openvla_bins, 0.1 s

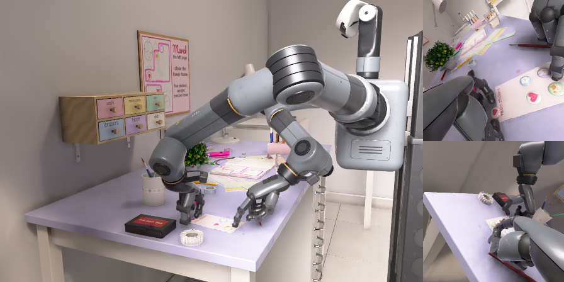R 125 215 915, -9 98 18, -100 -9 3, 0, tips 35 77 95, 30 110 121, 6 40 65, -13 38 59. L -56 215 956, 1 99 16, -28 16 -95, 16, tips 18 -24 107, 26 -69 109, 6 -44 75, -13 -40 67. Base. Camera 376, -2 -98 -17

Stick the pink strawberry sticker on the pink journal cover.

128 128 128 128 128 128 0 128 128 128 128 128 128 128 128 128 128 128 128 128 126 128 128 128 128 42 128 127 128 128 129 128 128 128 128 128 128 127 128 128 128
